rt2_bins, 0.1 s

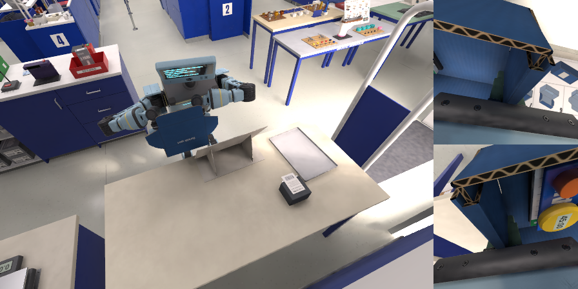R 437 -279 158, 44 -1 -90, 3 100 0, 9. L 442 -24 160, 45 -1 -89, 3 100 0, 9. Base. Camera 1282 -236 1065, -61 21 -76, 37 93 -5

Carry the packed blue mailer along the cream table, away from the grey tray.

0 128 128 128 128 128 128 255 128 128 128 128 128 128 240 129 114 128
